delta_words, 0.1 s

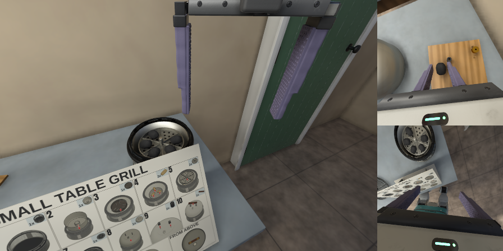R 66 134 210, 0 100 0, 99 0 -10, 128. L -848 481 164, -42 90 -7, -17 0 99, 46. Base. Camera 552, 0 63 77, 100 0 0

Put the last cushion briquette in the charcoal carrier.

R right 0 L down 23 tipleft 3 B500500500
